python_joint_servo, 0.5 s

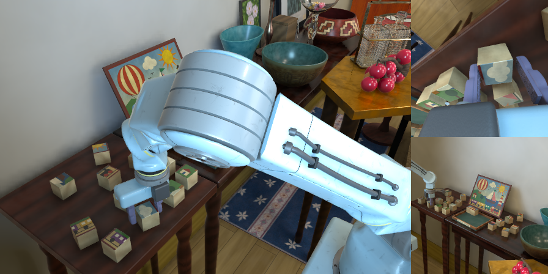R joints -57 52 -59 115 44 59 150, 498 130 35, 0 -1 -100, 37 93 -1, 49. Torso joints 540. Base. Camera 104 513 595, 47 -68 -57, -82 -58 1
arm.servo_j([-0.995, 0.899, -1.022, 2.015, 0.765, 1.026, 2.615])
arm.gripper.move(0.049)
torso.move(0.540)
base.move(0.000, 0.000, 0.000)

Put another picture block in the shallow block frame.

arm.servo_j([-0.994, 0.900, -1.021, 2.015, 0.767, 1.025, 2.613])
arm.gripper.move(0.009)
